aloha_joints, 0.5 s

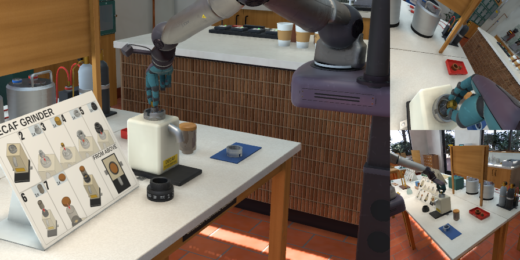R joints -64 69 -65 99 -139 -33 -131, 569 74 220, 0 -1 -100, 60 -80 0, 13, tips 15 31 124, 24 59 125, 7 59 126, -10 40 64, -21 39 57. Torso joints 845. Base. Camera -216 1616 675, 37 -88 -30, -92 -39 1
[-1.108, 1.211, -1.133, 1.722, -2.433, -0.584, -2.293, 0.14, 0.015, 0.031, 0.124, 0.024, 0.059, 0.125, 0.007, 0.059, 0.126, -0.010, 0.040, 0.064, -0.021, 0.039, 0.057, 0.845, 0.000, 0.000, 0.000]

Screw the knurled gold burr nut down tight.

[-0.925, 1.453, -1.302, 1.246, -2.418, -1.470, -1.339, 0.00, 0.017, 0.044, 0.120, 0.023, 0.054, 0.123, 0.006, 0.051, 0.122, -0.010, 0.040, 0.059, -0.021, 0.040, 0.053, 0.845, 0.000, 0.000, 0.000]
